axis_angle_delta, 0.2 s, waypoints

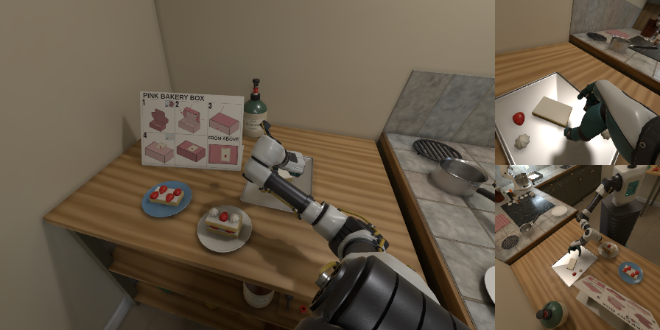R 385 -596 946, 33 -28 -90, -55 -83 6, 46, tips 15 5 124, 15 88 125, 6 44 74, -10 40 66, -21 39 60. Base. Head -45 37. Camera 74 -66 1446, 54 -55 -63, -70 -71 3

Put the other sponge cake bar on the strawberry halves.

position: 1.9 -1.9 -1.6; rotation: -0.33 -0.52 -0.79 0.7; gripper: 4.6; thumb: 0.0 0.0 0.0; index: 0.0 0.1 0.0; middle: 0.0 0.0 0.0; ring: 0.0 0.0 0.0; little: 0.0 0.0 0.0
base: 0.0 0.0 0.0
head: 0.1 0.0
